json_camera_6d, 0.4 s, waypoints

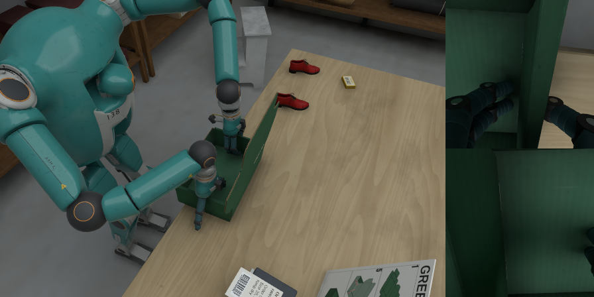R -40 169 1001, 5 66 75, 40 -70 59, 126, tips 0 -83 141, 12 81 143, -12 81 142. L 48 -4 1127, 14 69 71, 41 -69 60, 20, tips 0 22 145, 12 -15 147, -12 -14 147. Base. Camera 1674, -1 -66 -75
{"right": {"position": [-0.040, 0.169, 1.001], "rotation": [-0.917, -0.269, 0.293, 0.395, -0.702, 0.592], "gripper": 0.126, "thumb": [0.000, -0.083, 0.141], "index": [0.012, 0.081, 0.143], "middle": [-0.012, 0.081, 0.142]}, "left": {"position": [0.048, -0.004, 1.127], "rotation": [-0.901, -0.211, 0.380, 0.413, -0.689, 0.596], "gripper": 0.020, "thumb": [0.000, 0.022, 0.145], "index": [0.012, -0.015, 0.147], "middle": [-0.012, -0.014, 0.147]}, "base": [0.000, 0.000, 0.000]}

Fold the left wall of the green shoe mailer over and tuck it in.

{"right": {"position": [-0.042, 0.178, 1.008], "rotation": [-0.918, -0.267, 0.293, 0.396, -0.668, 0.630], "gripper": 0.126, "thumb": [0.000, -0.083, 0.142], "index": [0.012, 0.065, 0.149], "middle": [-0.012, 0.080, 0.144]}, "left": {"position": [0.050, -0.007, 1.128], "rotation": [-0.901, -0.212, 0.379, 0.413, -0.689, 0.596], "gripper": 0.013, "thumb": [0.000, 0.022, 0.145], "index": [0.012, -0.007, 0.147], "middle": [-0.012, -0.007, 0.147]}, "base": [0.000, 0.000, 0.001]}
